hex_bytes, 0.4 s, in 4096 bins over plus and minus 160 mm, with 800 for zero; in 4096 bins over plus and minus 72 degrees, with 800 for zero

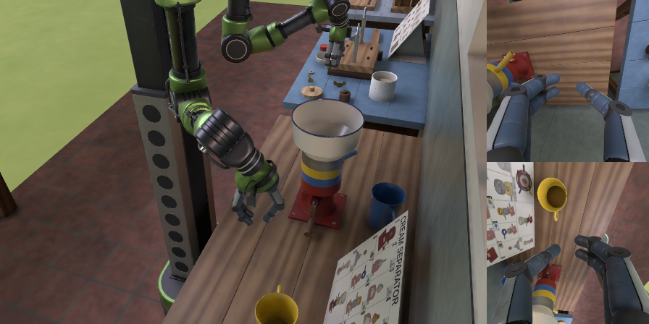R 9 684 670, 0 100 0, -100 0 9, 21, tips 0 -20 145, 12 19 146, -12 18 147. L 302 673 1405, -6 99 -10, 54 12 84, 24, tips 0 21 145, 12 -20 146, -12 -20 146. Base. Camera 1041, -2 62 79, 100 3 0

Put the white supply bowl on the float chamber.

800800800800800800D5D800800800800800800800800800913A008257967F56C0CDD800800800800800800800800800800800800
